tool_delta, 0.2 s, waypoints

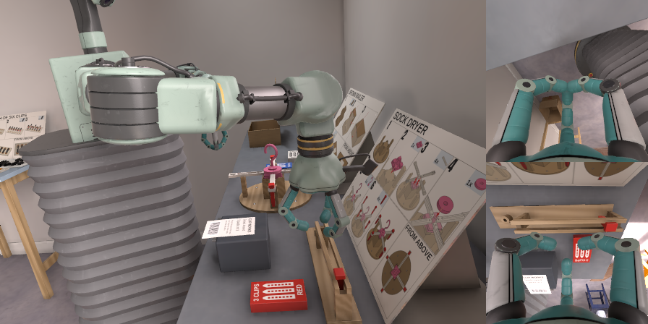R 103 316 525, -1 100 1, -58 1 -82, 36, tips 0 -26 132, 23 13 133, -22 13 132. L -142 323 1194, 0 100 0, 13 0 -99, 0, tips 0 8 133, 7 -3 133, -7 -3 133. Base. Camera 431, -4 31 95, 99 12 0

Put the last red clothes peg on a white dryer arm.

R560557511499501498501t500500500i500500500m499500500 L500500500500500500501t500496498i495503497m505502498 B500500500
